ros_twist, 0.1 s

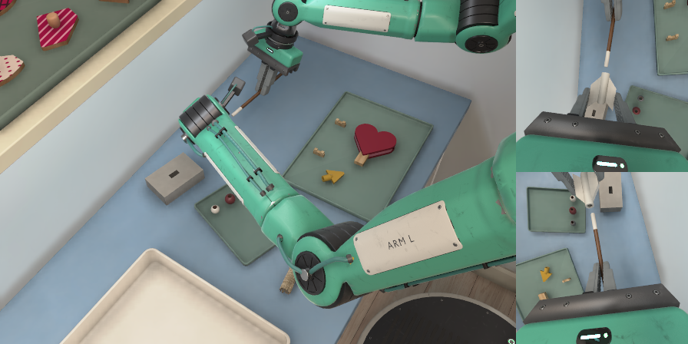R 687 -105 191, 16 30 -94, 98 -13 13, 6. L 705 54 185, 36 -50 -79, -88 11 -47, 45. Base. Camera 176 633 1033, 36 -50 -79, -83 -55 -3

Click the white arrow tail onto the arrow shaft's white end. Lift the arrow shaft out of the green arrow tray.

right_twist: {linear: {x: -0.002, y: 0.056, z: -0.008}, angular: {x: 0.07, y: -0.05, z: 0.00}}
right_gripper: {position: 0.000}
left_twist: {linear: {x: 0.000, y: 0.000, z: 0.000}, angular: {x: 0.00, y: 0.00, z: 0.00}}
left_gripper: {position: 0.035}
cmd_vel: {linear: {x: 0.000, y: 0.000}, angular: {z: 0.00}}
